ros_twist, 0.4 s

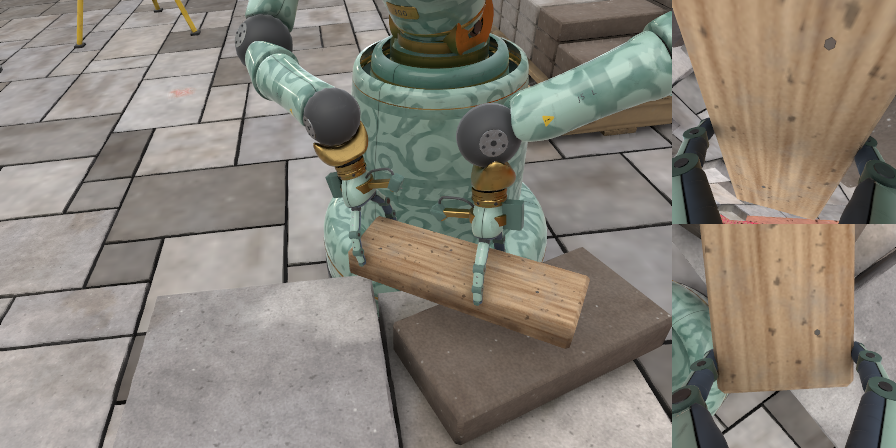R 346 177 396, -5 34 -94, 96 29 5, 82, tips 0 -46 96, 0 46 96. L 304 320 390, 15 23 -96, -94 -28 -21, 83, tips 0 47 96, 0 -48 96. Camera 703 532 829, -49 -61 -62, -73 68 -8

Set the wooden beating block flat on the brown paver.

right_twist: {linear: {x: -0.097, y: 0.108, z: -0.076}, angular: {x: -0.01, y: -0.01, z: 0.40}}
right_gripper: {position: 0.067}
right_thumb: {thumb_x: 0.000, thumb_y: 0.000, thumb_z: 0.000}
right_index: {index_x: 0.000, index_y: 0.000, index_z: 0.000}
left_twist: {linear: {x: -0.149, y: 0.087, z: -0.075}, angular: {x: 0.00, y: -0.01, z: 0.42}}
left_gripper: {position: 0.069}
left_thumb: {thumb_x: 0.000, thumb_y: 0.000, thumb_z: 0.000}
left_index: {index_x: 0.000, index_y: 0.000, index_z: 0.000}
